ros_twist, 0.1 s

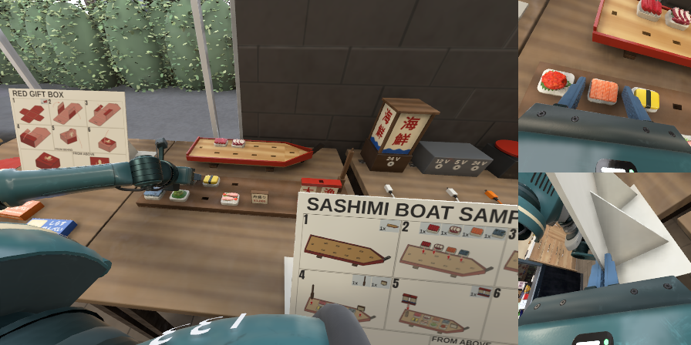R 337 -363 907, -46 77 -44, 83 21 -51, 3. L 483 419 801, 70 18 -69, 25 -97 0, 66. Base. Head 20 40. Camera 110 29 1219, 73 26 -64, 34 -94 0

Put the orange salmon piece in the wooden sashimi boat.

right_twist: {linear: {x: 0.000, y: 0.000, z: 0.000}, angular: {x: 0.00, y: 0.00, z: 0.00}}
right_gripper: {position: 0.000}
left_twist: {linear: {x: 0.000, y: 0.002, z: -0.005}, angular: {x: 0.00, y: 0.00, z: 0.00}}
left_gripper: {position: 0.066}
cmd_vel: {linear: {x: 0.000, y: 0.000}, angular: {z: 0.00}}
head: {pan: 0.00, tilt: 0.00}
